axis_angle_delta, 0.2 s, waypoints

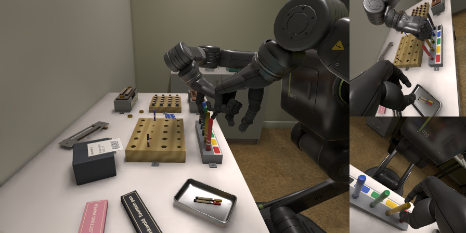R 410 6 142, -1 1 -100, -100 3 1, 8, tips 15 30 124, 15 63 126, 6 43 74, -10 40 66, -21 39 60. L 388 244 222, 0 0 -100, -58 81 0, 6, tips 15 -32 124, 16 -62 125, 6 -44 74, -10 -40 66, -21 -39 59. Base. Camera 522 641 402, 1 -92 -39, -100 -1 1

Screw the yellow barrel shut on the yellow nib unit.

right position: 0.1 -0.1 0.1; rotation: -0.03 -0.04 1.00 9.0; gripper: 0.8; thumb: 0.0 0.0 0.0; index: 0.0 0.0 0.0; middle: 0.0 0.0 0.0; ring: 0.0 0.0 -0.1; little: 0.0 0.0 0.0
left position: 0.0 0.0 0.1; rotation: -0.76 -0.65 0.00 0.1; gripper: 0.6; thumb: 0.0 0.0 0.0; index: 0.0 -0.1 0.0; ring: 0.0 0.0 0.0; little: 0.0 0.0 0.0
base: 0.0 0.0 0.0
